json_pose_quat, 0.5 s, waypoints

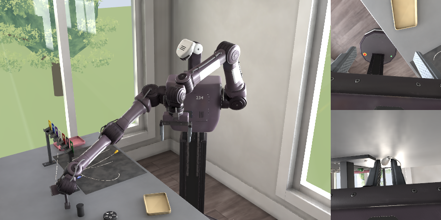R 448 -635 13, -68 -48 -56, 58 -81 0, 18. L 439 -67 315, 0 0 -100, 0 -100 0, 110. Camera 1940 54 1049, -92 -10 -37, -11 99 0
{"right": {"position": [0.448, -0.635, 0.013], "rotation": [0.143, 0.841, 0.268, -0.447], "gripper": 0.018}, "left": {"position": [0.439, -0.067, 0.315], "rotation": [0.001, -1.000, 0.000, 0.001], "gripper": 0.110}}

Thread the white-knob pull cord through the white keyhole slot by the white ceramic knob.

{"right": {"position": [0.450, -0.634, 0.013], "rotation": [0.143, 0.841, 0.269, -0.448], "gripper": 0.010}}
